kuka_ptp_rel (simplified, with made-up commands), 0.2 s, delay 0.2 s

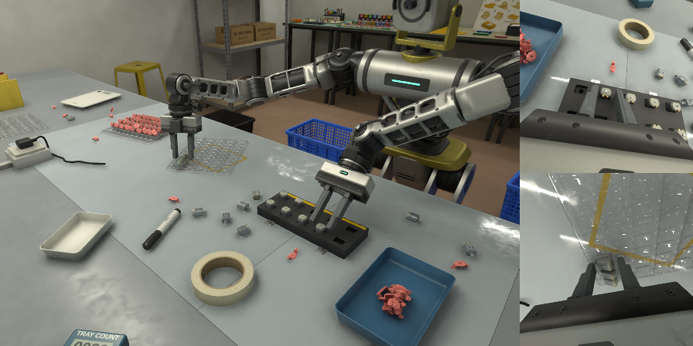R joints 52 57 -28 69 -114 99 147, 500 -483 24, 14 9 -99, -51 86 0, 39. L joints 110 14 -125 109 45 -67 -65, 525 38 44, 77 0 -64, 0 -100 0, 29. Torso joints 242. Base. Camera 1046 352 486, -64 -60 -48, -68 73 -2

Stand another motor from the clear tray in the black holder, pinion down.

R: GRIP(0.4)
L: PTP_REL {A1 -2.71, A2 0.67, A3 5.31, A4 -2.89, A5 1.26, A6 -1.27, A7 10.03}
L: GRIP(34.2)
